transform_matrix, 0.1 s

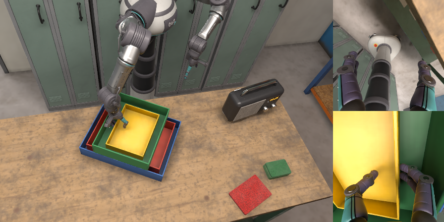R 183 -480 942, 19 5 -98, -95 -23 -20, 31, tips 0 -21 96, 8 21 97, -8 21 97. L 274 -32 916, 0 0 -100, 0 -100 0, 83, tips 0 50 96, 8 -49 97, -8 -49 97. Camera 542 -943 1926, -20 53 -82, 85 51 12
right matrix: 0.230 -0.954 0.191 0.183 -0.973 -0.225 0.047 -0.480 -0.002 -0.196 -0.981 0.942; gripper: 0.031; thumb: 0.000 -0.021 0.096; index: 0.008 0.021 0.097; middle: -0.008 0.021 0.097
left matrix: 1.000 -0.001 0.000 0.274 -0.001 -1.000 0.000 -0.032 0.000 0.000 -1.000 0.916; gripper: 0.083; thumb: 0.000 0.050 0.096; index: 0.008 -0.049 0.097; middle: -0.008 -0.049 0.097

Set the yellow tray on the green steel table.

right matrix: 0.231 -0.954 0.191 0.183 -0.973 -0.226 0.047 -0.480 -0.002 -0.196 -0.981 0.942; gripper: 0.020; thumb: 0.000 -0.015 0.096; index: 0.008 0.015 0.097; middle: -0.008 0.015 0.097
left matrix: 1.000 0.000 0.000 0.274 0.000 -1.000 0.000 -0.032 0.000 0.000 -1.000 0.916
